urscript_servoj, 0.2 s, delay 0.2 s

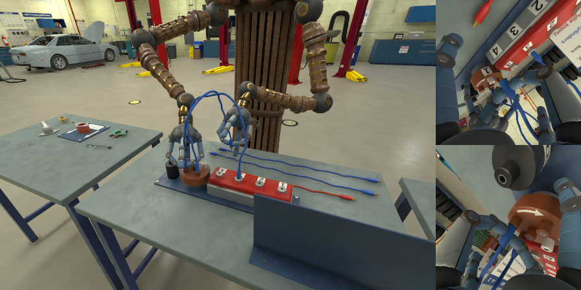R joints 38 79 -125 99 21 -39 -12, 772 -101 108, 61 25 -75, -42 90 -4, 9, tips 0 -15 161, 116 0 177, -4 14 160, -116 0 177. L joints 66 25 -116 121 -18 -80 -34, 623 41 160, 77 -1 -64, 1 100 0, 10, tips 0 14 161, 116 0 177, 0 -15 161, -115 1 177. Torso joints 534. Base. Camera 1316 283 592, -79 -34 -51, -39 92 -2
servoj([0.6658, 1.3723, -2.1788, 1.7266, 0.3612, -0.6854, -0.2022]) # right
rq_move(243) # right
set_thumb([0.000, -0.015, 0.161]) # right
set_index([0.116, 0.000, 0.177]) # right
set_middle([-0.004, 0.014, 0.160]) # right
set_ring([-0.116, 0.000, 0.177]) # right
servoj([1.1543, 0.4349, -2.0164, 2.1162, -0.3217, -1.3925, -0.5963]) # left
rq_move(242) # left
set_thumb([0.000, 0.014, 0.161]) # left
set_index([0.116, 0.000, 0.177]) # left
set_middle([0.000, -0.015, 0.161]) # left
set_ring([-0.115, 0.001, 0.177]) # left
set_torso([0.534])
set_base([0.000, 0.000, 0.0000])

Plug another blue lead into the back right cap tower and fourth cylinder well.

servoj([0.6583, 1.3550, -2.1840, 1.7069, 0.3574, -0.6774, -0.2031]) # right
rq_move(255) # right
set_thumb([0.000, 0.005, 0.146]) # right
set_middle([0.000, -0.012, 0.137]) # right
servoj([1.1501, 0.4326, -2.0083, 2.1142, -0.3184, -1.3925, -0.6016]) # left
rq_move(255) # left
set_thumb([0.000, 0.001, 0.151]) # left
set_index([0.116, 0.000, 0.176]) # left
set_middle([0.000, 0.007, 0.143]) # left
set_ring([-0.115, 0.000, 0.177]) # left
set_torso([0.533])
